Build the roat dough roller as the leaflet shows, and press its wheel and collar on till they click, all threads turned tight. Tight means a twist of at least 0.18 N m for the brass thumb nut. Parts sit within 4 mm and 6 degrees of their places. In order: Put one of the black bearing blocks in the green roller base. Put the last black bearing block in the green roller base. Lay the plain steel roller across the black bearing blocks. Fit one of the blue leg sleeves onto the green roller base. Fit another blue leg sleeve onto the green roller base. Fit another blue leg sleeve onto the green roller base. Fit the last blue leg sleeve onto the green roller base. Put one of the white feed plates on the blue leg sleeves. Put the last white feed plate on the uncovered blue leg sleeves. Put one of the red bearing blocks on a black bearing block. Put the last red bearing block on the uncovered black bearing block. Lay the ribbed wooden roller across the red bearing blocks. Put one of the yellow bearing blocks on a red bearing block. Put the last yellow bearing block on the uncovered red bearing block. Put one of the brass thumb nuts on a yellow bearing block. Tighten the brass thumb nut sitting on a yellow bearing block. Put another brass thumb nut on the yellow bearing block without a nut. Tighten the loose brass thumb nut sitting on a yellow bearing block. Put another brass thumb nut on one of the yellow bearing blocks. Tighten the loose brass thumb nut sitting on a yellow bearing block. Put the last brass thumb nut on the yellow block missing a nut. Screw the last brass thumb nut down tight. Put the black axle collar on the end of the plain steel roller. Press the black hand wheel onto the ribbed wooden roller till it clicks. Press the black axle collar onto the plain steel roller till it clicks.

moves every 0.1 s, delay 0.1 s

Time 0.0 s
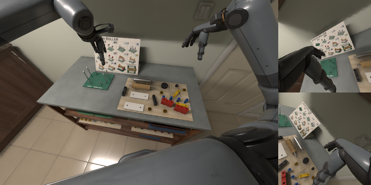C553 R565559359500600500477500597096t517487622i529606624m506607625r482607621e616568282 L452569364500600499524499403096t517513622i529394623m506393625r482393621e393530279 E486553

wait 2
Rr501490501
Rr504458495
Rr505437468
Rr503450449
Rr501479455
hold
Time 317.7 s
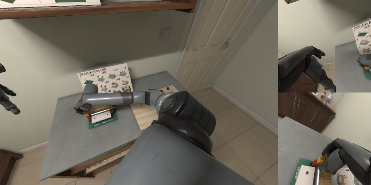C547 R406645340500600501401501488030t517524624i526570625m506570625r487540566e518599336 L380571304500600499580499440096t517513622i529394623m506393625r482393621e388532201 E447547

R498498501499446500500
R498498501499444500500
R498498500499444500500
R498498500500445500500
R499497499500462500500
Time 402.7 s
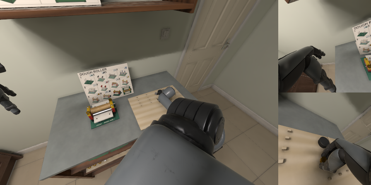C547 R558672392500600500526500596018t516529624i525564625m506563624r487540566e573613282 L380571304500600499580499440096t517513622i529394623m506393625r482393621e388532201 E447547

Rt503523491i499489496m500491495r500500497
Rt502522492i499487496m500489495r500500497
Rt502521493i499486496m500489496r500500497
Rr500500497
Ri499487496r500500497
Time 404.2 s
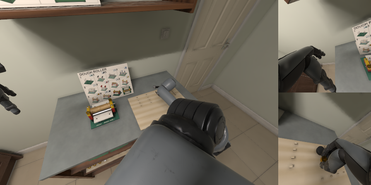C547 R549649389500600500521500598015t516532623i525564624m506563624r487542557e578609282 L380571304500600499580499440096t517513622i529394623m506393625r482393621e388532201 E447547

R441491480499490500500
R441491480500490500500e491506507
R442491480500490500500e490506510
R442491480500489501500e487507513
R441491480499489501500e484508516
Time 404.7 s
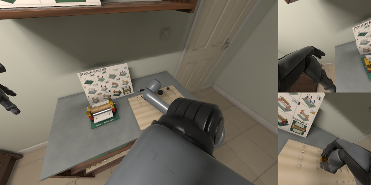C547 R517644379501600500502500600015t516532623i525564624m506563624r487542557e573612285 L380571304500600499580499440096t517513622i529394623m506393625r482393621e388532201 E447547

R442491480499490500500e481509519
R442492480500490500500e478509520
R441491480500489501500e475509520
R441491480499489501500e471508521
R442491479499490500500e468508522
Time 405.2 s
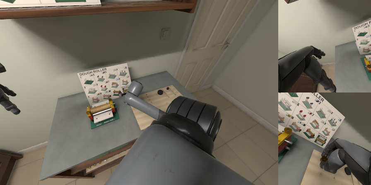C547 R485640368501600500482500598015t516532623i525564624m506563624r487542557e562617295 L380571304500600499580499440096t517513622i529394623m506393625r482393621e388532201 E447547

R442491480500490500500
R443492480500490500500
R447496481500491501500
R456500484500492501500
R473506490499495501500
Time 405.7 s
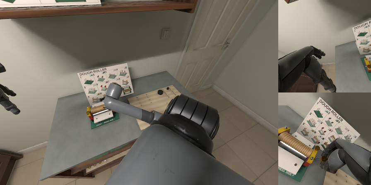C547 R454636358501600500465500594015t516532623i525564624m506563624r487542557e543620305 L380571304500600499580499440096t517513622i529394623m506393625r482393621e388532201 E447547

R490511496
R498509499500499500500
R501504500
R501501501
hold
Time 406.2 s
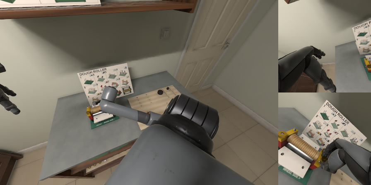C547 R449640356501600500461501592015t516532623i525564624m506563624r487542557e539621306 L380571304500600499580499440096t517513622i529394623m506393625r482393621e388532201 E447547

R500500500
hold
hold
R499500500499500502500
R499500501498500503500
R499503500499500502500
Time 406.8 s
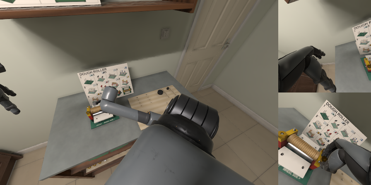C547 R449640357500600499461501592015t516532623i525564624m506563624r487542557e539621306 L380571304500600499580499440096t517513622i529394623m506393625r482393621e388532201 E447547

R500507500500500501500
R500507500
R500506500
R500507499
R500508499t504522492r500501499
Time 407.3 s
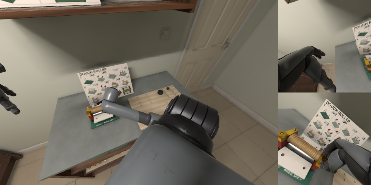C547 R449643357498600498462501592015t516532623i525564624m506563624r487542557e540621305 L380571304500600499580499440096t517513622i529394623m506393625r482393621e388532201 E447547

hold
R500501500
hold
hold
R500501500
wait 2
R500501500500503500500t503520493i499488496m500490496
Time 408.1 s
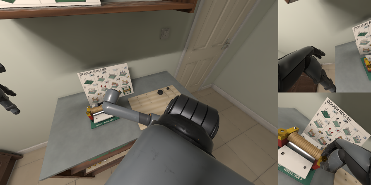C547 R449645357498600498461501592015t516531623i525564624m506563624r486543556e541621304 L380571304500600499580499440096t517513622i529394623m506393625r482393621e388532201 E447547

R500501500500509500500e494501499
R499501500499523500500t503519494i499489497m500491497
R499501500499537500500
R499501500500544499500t502518494m500492497
R499502500500542499500
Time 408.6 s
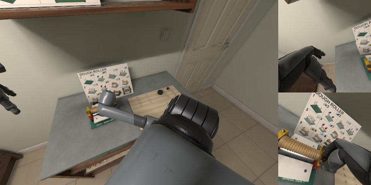C547 R448645357497600499493501600016t517531623i525564624m506562624r486543556e532623301 L380571304500600499580499440096t517513622i529394623m506393625r482393621e388532201 E447547

R499501500500527500500e473499496
hold
hold
hold
R500500500499497498500t503513496i499493498m500494498
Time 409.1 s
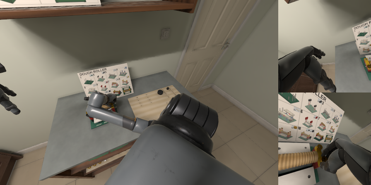C547 R448645356497600500533501594016t516531623i525563624m506563624r486543556e520624298 L380571304500600499580499440096t517513622i529394623m506393625r482393621e388532201 E447547

R500499500499491497500t501505499i500497499m500498499
R501499500500474498500t499500500i500501500m500501500
R501500500500456500500t499499500i500501500m500501500
R501500499500448501500t499499500i500502500m500502500e552493516
R501500499500447501500t500498500i500502500m500502500
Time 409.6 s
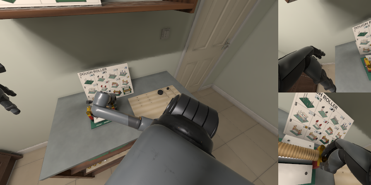C547 R449645357500600499496501600019t516529623i525565625m506564624r486543556e530623301 L380572304500600499580499440096t517513622i529394623m506393625r482393621e388532201 E447547

R501499500500446501500t500496500i500504500m500504500
R501499501500446501500
R500499501500447501500r500500501
R500499501500447501500r500499505
R501499501500447501500t501499500
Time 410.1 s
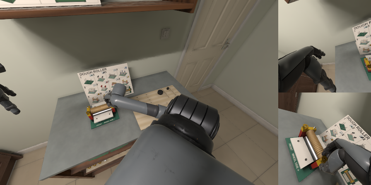C547 R449645357501600500413501550028t516525623i526570625m506569624r486543556e552613315 L380571304500600500580499440096t517513622i529394623m506393625r482393621e388532201 E447547

R501498502499446501500r500499505e498467538
R500498503499447501500r500499505
R499498502499447501500r500499505
R499498501500446500500r500499504
R498498501500446500500
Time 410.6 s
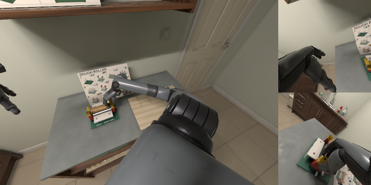C547 R449645357500600500412500453029t517524623i526570625m506569624r487541565e549597334 L380571304500600499580499440096t517513622i529394623m506393625r482393621e388532201 E447547

R498498501499446500500
R499499501499446500500
R499499500500446500500
R499498499500450500500e458480510
R499498500500469499500e475480509
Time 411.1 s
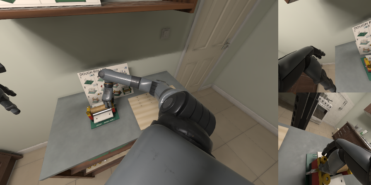C547 R448645357499600500493500400029t517524623i526570625m506569624r487540567e524591342 L380572304500600499580499440096t517513622i529394623m506393625r482393621e388532201 E447547

R500498502500489499500
hold
hold
hold
hold
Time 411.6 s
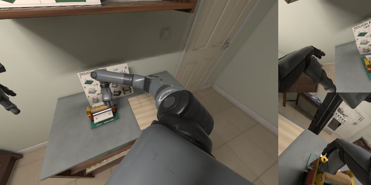C547 R448644357499600499521499402029t517524623i526570625m506569624r487540567e518586345 L380571304500600499580499440096t517513622i529394623m506393625r482393621e388532201 E447547

R500500499501503500500t500505500i499494500m500495500
R500500499500509500500t500510500i499489500m500490500
R501500500500527500500t500505499i500497499m500498499r500500499
R502500500500544500500t501510497i500495498m500497498r500500497
R502500500500552500500t502517495i499492497m500495497
